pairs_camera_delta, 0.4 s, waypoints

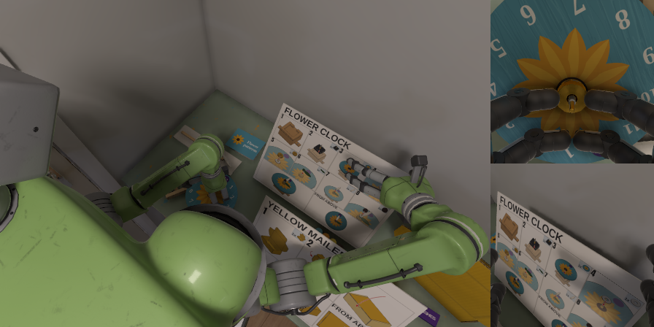R 313 11 705, -2 -45 89, 100 -4 0, 126, tips 18 -74 147, 18 74 147, -18 74 147, -18 -74 147. L -93 91 1011, 2 48 88, -37 -81 45, 18, tips 18 17 131, 18 -18 131, -18 -8 127, -18 9 127. Base. Camera 991, -2 -48 -88

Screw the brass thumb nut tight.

R: position x=+0 y=+0 z=+0 index index_x=+0 index_y=+0 index_z=+0 middle middle_x=+0 middle_y=+0 middle_z=+0 | L: position x=-2 y=+14 z=-6 rotation rx=+0.8 ry=+24.6 rz=+44.8 grip=-15 thumb thumb_x=+0 thumb_y=-6 thumb_z=-3 index index_x=+0 index_y=+9 index_z=-4 middle middle_x=+0 middle_y=+0 middle_z=+0 ring ring_x=+0 ring_y=+0 ring_z=+0 | base forward=+0 left=+0 turn_left=+0.0
